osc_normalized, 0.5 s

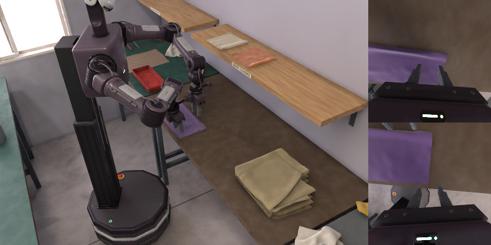R 375 -75 80, 14 11 -98, 62 -79 0, 42. L 469 55 83, -3 -8 -100, 53 -85 5, 42. Base. Camera 502 -1512 1176, -5 80 -59, 100 2 -7

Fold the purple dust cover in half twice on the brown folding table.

[0.000, 0.002, 0.000, 0.000, 0.000, 0.000, 0.24, 0.000, 0.003, 0.000, 0.000, 0.000, 0.000, 0.24, -0.006, 0.013, -0.062]
